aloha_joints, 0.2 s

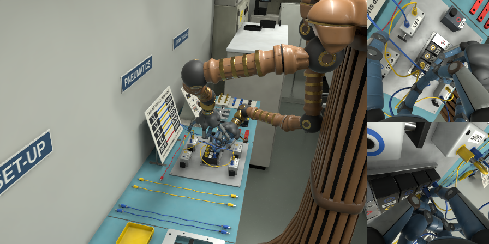R joints 42 -17 -9 102 49 -86 -97, 480 -209 86, 42 65 -63, 30 55 78, 0, tips 0 29 136, 15 4 180, 0 -24 90, -12 2 179. L joints 5 78 -123 92 -108 38 -4, 529 -200 174, 0 -35 -94, -17 -92 34, 0, tips 0 6 163, 116 0 177, 0 -8 162, -127 0 172. Torso joints 655. Base. Camera 252 1447 1071, 22 -87 -44, -97 -26 2
[0.090, 1.360, -2.148, 1.601, -1.882, 0.664, -0.068, 0.00, 0.000, 0.006, 0.163, 0.116, 0.000, 0.177, 0.000, -0.008, 0.162, -0.127, 0.000, 0.172, 0.726, -0.304, -0.156, 1.778, 0.852, -1.509, -1.695, 0.00, 0.000, 0.029, 0.136, 0.015, 0.004, 0.180, 0.000, -0.024, 0.090, -0.012, 0.002, 0.179, 0.655, 0.000, 0.000, 0.000]

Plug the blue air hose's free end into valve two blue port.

[0.090, 1.360, -2.147, 1.600, -1.880, 0.664, -0.069, 0.00, 0.000, -0.013, 0.144, 0.116, 0.000, 0.177, 0.000, 0.021, 0.133, -0.128, 0.000, 0.171, 0.724, -0.299, -0.155, 1.755, 0.850, -1.496, -1.705, 0.00, 0.000, 0.037, 0.119, -0.003, 0.000, 0.170, 0.000, -0.022, 0.103, 0.005, 0.000, 0.169, 0.655, 0.000, 0.000, 0.000]
